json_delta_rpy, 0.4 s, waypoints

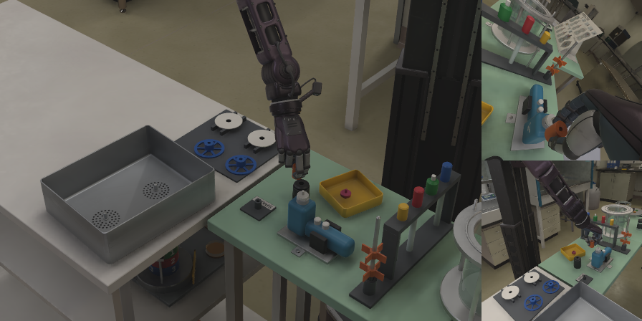R 429 -249 145, 0 0 -100, 84 54 0, 13, tips 12 25 104, 20 51 106, 5 50 105, -9 36 47, -18 35 43. Base. Camera 1679 63 1164, -75 -26 -61, -32 95 -1

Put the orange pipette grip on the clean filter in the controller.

{"arm": {"position": {"x": 27.5, "y": 20.5, "z": 2.5}, "rotation": {"roll": 0.1, "pitch": 0.1, "yaw": 1.4}, "grip": 0.00, "thumb": {"thumb_x": 3.0, "thumb_y": 20.3, "thumb_z": -7.1}, "index": {"index_x": -2.0, "index_y": -11.8, "index_z": -4.3}, "middle": {"middle_x": -0.4, "middle_y": -8.2, "middle_z": -3.7}, "ring": {"ring_x": -0.5, "ring_y": -0.5, "ring_z": -0.4}, "little": {"little_x": 0.3, "little_y": -0.2, "little_z": 0.2}}, "base": {"forward": -0.1, "left": 0.0, "turn_left": 0.0}}
